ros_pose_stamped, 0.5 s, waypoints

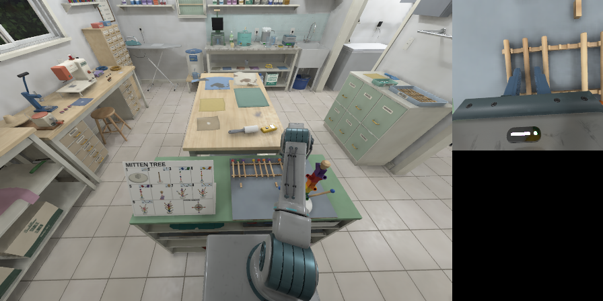R 592 -252 842, -43 -1 -90, -2 100 0, 24. Base. Camera 4 149 1603, 69 -1 -72, -1 -100 0
pose: {position: {x: 0.5916, y: -0.2518, z: 0.8421}, orientation: {x: 0.009, y: -0.976, z: 0.003, w: 0.219}}
gripper: {position: 0.0238}
base: {forward: 0.0000, left: 0.0000, turn_left: 0.000}

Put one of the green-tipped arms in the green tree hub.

pose: {position: {x: 0.5927, y: -0.2521, z: 0.8329}, orientation: {x: 0.006, y: -0.976, z: 0.004, w: 0.219}}
gripper: {position: 0.0000}
